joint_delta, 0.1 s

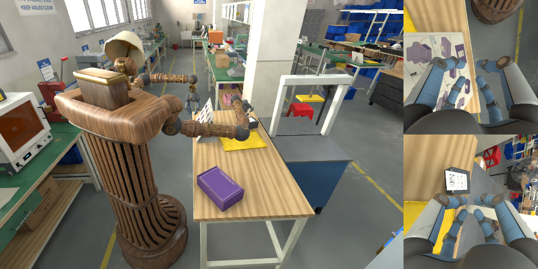R joints 56 76 -81 90 36 -64 117, 948 -447 228, 76 -20 -62, 4 -94 35, 29, tips 0 -25 179, 24 0 179, 0 24 179, -25 0 179. L joints 20 97 -88 93 105 -90 51, 644 -43 252, -13 -6 -99, -92 38 10, 45, tips 0 32 179, 32 0 179, 0 -32 179, -32 0 179. Torso joints 283. Base. Camera -670 -868 1019, 73 41 -54, 49 -87 0

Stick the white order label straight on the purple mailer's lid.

R501500500500500501499500t500500500i500500500m500500500r500500499 L499500500499500500500501t500500500i500500500m500500500r500500500 B519515508
